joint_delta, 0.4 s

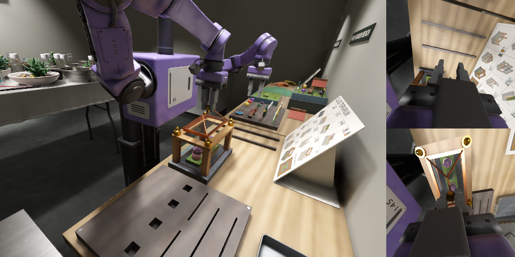R joints 150 35 67 133 -19 -86 21, 284 -72 202, 1 0 -100, 100 -8 1, 21. L joints 101 66 104 124 -22 -136 -161, 391 235 206, 0 0 -100, 100 -4 0, 34. Torso joints 747. Base. Camera 488 -620 392, -38 82 -43, 89 45 7

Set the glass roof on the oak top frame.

R490492494509477523502479 B500500500
